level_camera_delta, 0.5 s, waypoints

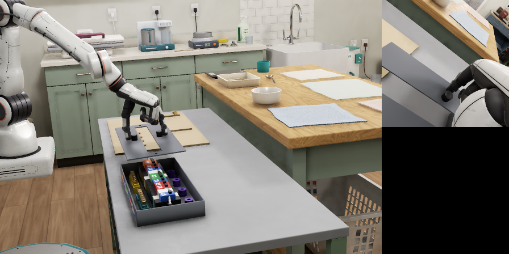R -183 477 1632, 1 100 1, 97 -1 24, 72, tips 21 6 177, 21 135 179, 9 64 89, -15 61 80, -32 60 72. Base. Camera 605, -1 27 96, 100 5 0

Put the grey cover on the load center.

R542500305499500501485t500512500i500489502m500499500r500500500l501500500
